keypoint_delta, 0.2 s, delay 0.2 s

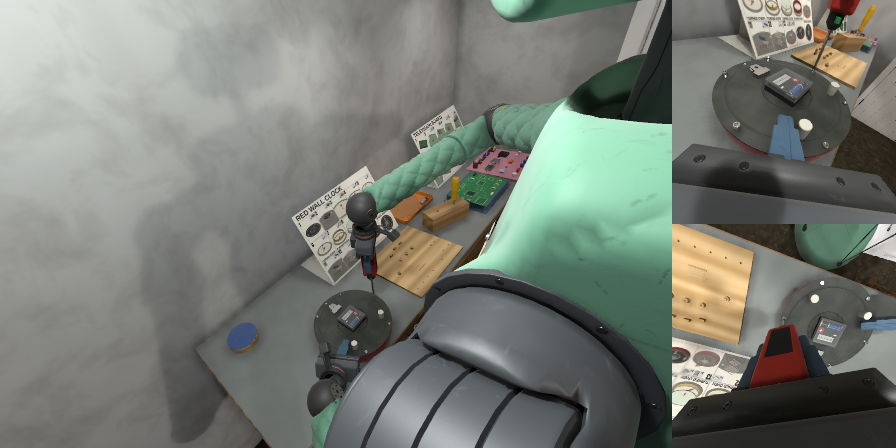R -7 692 690, 0 100 0, -21 0 -98, 42. L -106 835 514, 19 40 90, 98 0 -21, 0. Base. Camera 888, -10 60 79, 99 16 0

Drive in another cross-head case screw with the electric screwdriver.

R501510501496500489500499508 L500507501501506497501506497 B500500500
